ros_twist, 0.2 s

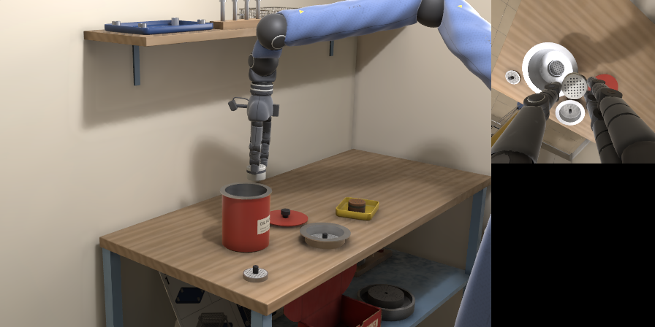R 849 -76 225, 4 3 -100, 53 -85 -1, 46, tips 0 -34 189, 15 36 192, -15 34 192. Base. Camera -292 1250 708, 64 -72 -27, -74 -67 1

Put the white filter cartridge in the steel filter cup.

twist: {linear: {x: -0.062, y: 0.196, z: 0.002}, angular: {x: -0.03, y: 0.00, z: 0.18}}
gripper: {position: 0.043}
thumb: {thumb_x: 0.000, thumb_y: 0.000, thumb_z: 0.000}
index: {index_x: 0.000, index_y: 0.000, index_z: 0.000}
middle: {middle_x: 0.000, middle_y: 0.000, middle_z: 0.000}
cmd_vel: {linear: {x: 0.000, y: 0.000}, angular: {z: 0.00}}
